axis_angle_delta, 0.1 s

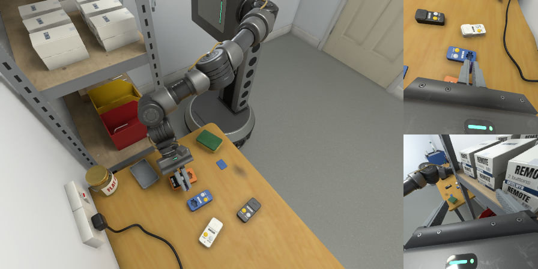R 478 -6 369, 46 85 -27, 88 -47 1, 110. L 644 588 66, 5 76 -65, 100 -6 0, 8. Camera 765 848 772, -33 -47 -82, -83 56 1

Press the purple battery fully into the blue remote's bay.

right position: 0.0 0.0 0.0
left position: 0.0 1.7 -0.9; rotation: 0.64 -0.25 0.73 0.4; gripper: 0.0
